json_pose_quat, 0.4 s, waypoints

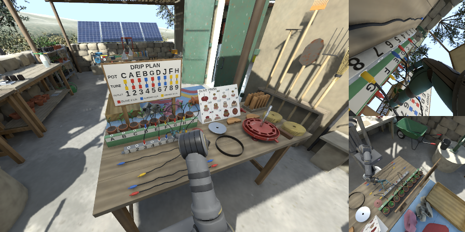R 620 -103 958, 99 -9 -9, 9 100 0, 56, tips 13 -11 103, 13 79 106, 5 37 62. Base. Head -20 34. Camera 23 129 1513, 78 -28 -57, -34 -94 0
{"arm": {"position": [0.620, -0.103, 0.958], "rotation": [0.674, 0.035, 0.737, -0.029], "gripper": 0.056, "thumb": [0.013, -0.011, 0.103], "index": [0.013, 0.079, 0.106], "middle": [0.005, 0.037, 0.062]}, "base": [0.000, 0.000, 0.000], "head": [-0.346, 0.601]}

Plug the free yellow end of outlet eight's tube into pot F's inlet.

{"arm": {"position": [0.607, -0.102, 0.955], "rotation": [0.674, 0.034, 0.738, -0.029], "index": [0.014, 0.079, 0.106], "middle": [0.005, 0.037, 0.061]}}
